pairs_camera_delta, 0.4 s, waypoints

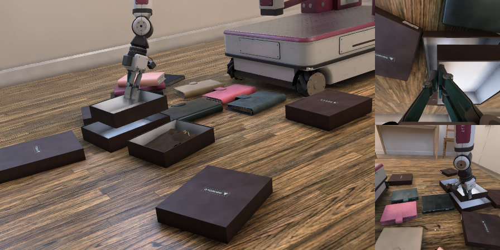R -213 -110 1515, -21 98 5, 65 18 -74, 2. Camera 522, -12 -93 -35

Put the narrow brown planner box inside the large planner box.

position x=-14 y=+1 z=+12 rotation rx=-0.2 ry=+0.1 rz=+0.2 grip=-2
